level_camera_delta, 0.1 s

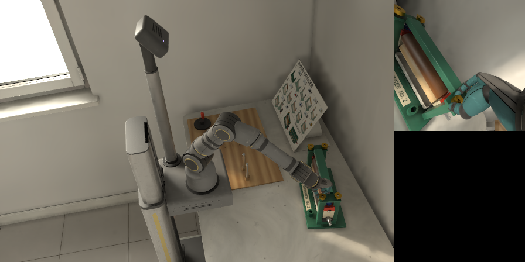R 343 1348 1034, 0 100 1, 98 0 21, 8, tips 13 25 104, 14 53 104, 6 37 53. Base. Camera 2283, -8 67 73, 99 12 0

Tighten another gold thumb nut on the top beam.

R501499493499509500499t500499500i500501500m500500500 B500500500
